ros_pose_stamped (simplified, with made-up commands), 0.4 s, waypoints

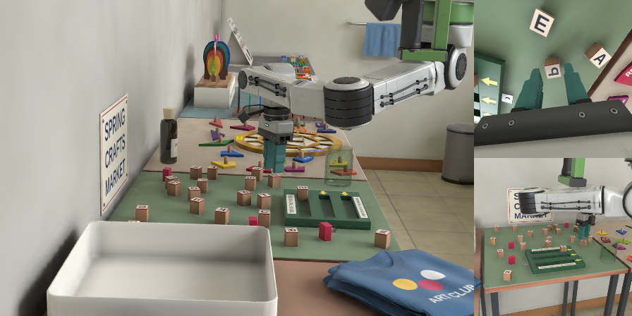R 713 -26 55, 0 0 -100, 48 -87 0, 35. Base. Camera 769 1768 508, 2 -97 -24, -100 -3 3
pose: {position: {x: 0.7129, y: -0.0261, z: 0.0553}, orientation: {x: 0.968, y: 0.250, z: -0.002, w: 0.000}}
gripper: {position: 0.0346}
base: {forward: 0.0000, left: 0.0000, turn_left: 0.000}

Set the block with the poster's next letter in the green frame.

pose: {position: {x: 0.7126, y: -0.0260, z: 0.0311}, orientation: {x: 0.968, y: 0.251, z: -0.002, w: 0.000}}
base: {forward: 0.0000, left: 0.0000, turn_left: 0.001}
